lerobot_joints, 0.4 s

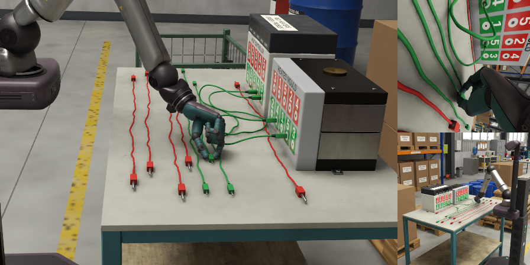R joints 19 47 -4 106 33 -29 -71, 558 -290 13, 0 -69 -73, 100 -1 1, 0, tips 15 36 123, 17 58 124, 7 44 66, -10 41 59, -21 41 53. Torso joints 679. Base. Camera 357 -1601 574, 12 93 -36, 99 -11 5
{"j1.pos": 19.0, "j2.pos": 46.7, "j3.pos": -4.2, "j4.pos": 106.1, "j5.pos": 32.5, "j6.pos": -28.9, "j7.pos": -71.3, "grip.pos": 0, "thumb_x.pos": 15.1, "thumb_y.pos": 36.0, "thumb_z.pos": 122.7, "index_x.pos": 17.2, "index_y.pos": 57.6, "index_z.pos": 123.8, "middle_x.pos": 6.6, "middle_y.pos": 43.7, "middle_z.pos": 66.0, "ring_x.pos": -9.6, "ring_y.pos": 40.6, "ring_z.pos": 58.6, "little_x.pos": -20.9, "little_y.pos": 40.5, "little_z.pos": 53.3, "t1.pos": 679.5, "forward.pos": 0.0, "left.pos": 0.0, "turn_left.pos": 0.0}

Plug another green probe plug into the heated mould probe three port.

{"j1.pos": 19.2, "j2.pos": 43.5, "j3.pos": -4.8, "j4.pos": 106.5, "j5.pos": 30.9, "j6.pos": -25.1, "j7.pos": -73.0, "grip.pos": 0, "thumb_x.pos": 17.1, "thumb_y.pos": 50.0, "thumb_z.pos": 117.7, "index_x.pos": 19.3, "index_y.pos": 41.3, "index_z.pos": 118.0, "middle_x.pos": 6.7, "middle_y.pos": 44.7, "middle_z.pos": 63.2, "ring_x.pos": -10.5, "ring_y.pos": 42.1, "ring_z.pos": 55.9, "little_x.pos": -21.3, "little_y.pos": 41.7, "little_z.pos": 50.8, "t1.pos": 679.4, "forward.pos": 0.0, "left.pos": 0.0, "turn_left.pos": 0.0}
